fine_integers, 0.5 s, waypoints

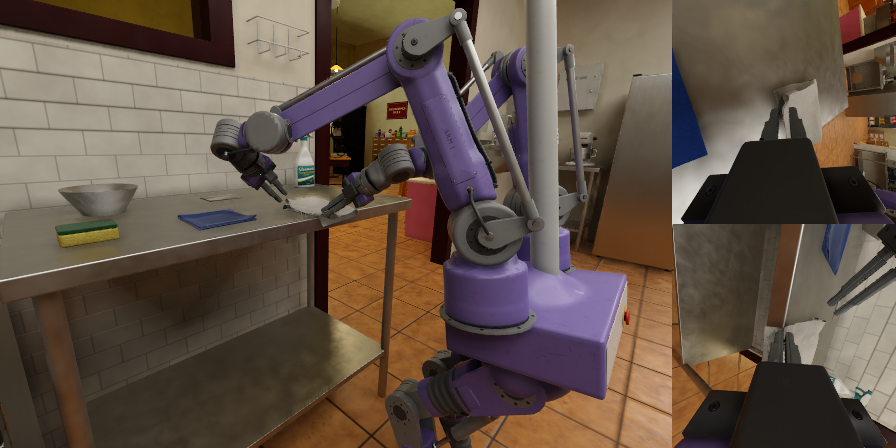R 334 200 920, 81 15 -57, 56 10 82, 2. L 458 265 955, 28 -74 -62, -10 -66 74, 14. Camera -283 774 1102, 69 -68 -25, -70 -71 2
33370,20009,92046,15167,18064,9463,247,45834,26462,95507,22641,277,3733,1381

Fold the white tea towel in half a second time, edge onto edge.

33618,19911,91805,15156,18072,9458,1747,45843,26445,95504,22717,226,3638,1381
